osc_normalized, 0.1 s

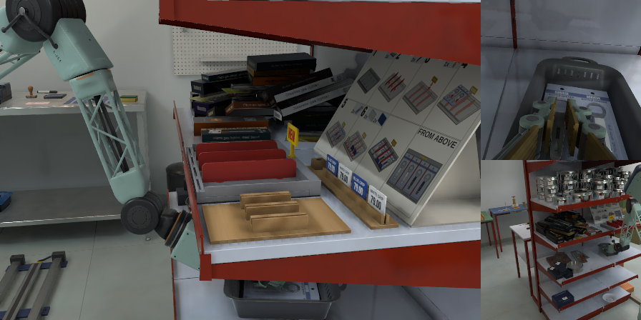R 988 -461 42, 86 -19 -47, -22 -98 0, 15. Base. Camera 745 -1328 599, 18 94 -29, 98 -18 0

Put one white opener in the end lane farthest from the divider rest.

[-0.012, 0.002, 0.069, 0.000, 0.000, 0.000, 1.00, 0.000, 0.000, 0.000]
